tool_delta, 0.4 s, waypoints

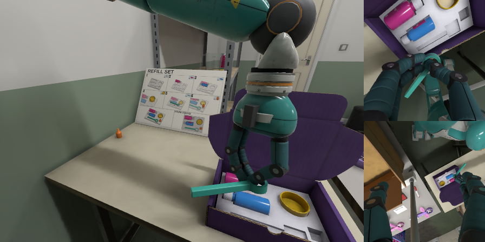R 220 -145 -144, -12 98 15, -69 -18 70, 126, tips 0 -75 146, 12 74 147, -12 74 147. L 123 197 204, -2 99 -10, 57 -7 -82, 0, tips 0 7 145, 12 -6 146, -12 -7 146. Base. Head 46 24. Camera 325, 0 40 91, 100 0 0

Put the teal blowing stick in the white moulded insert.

R500500500500500500500i500500500m500500500 L550560537499497528500t500492496i500507497m500506497
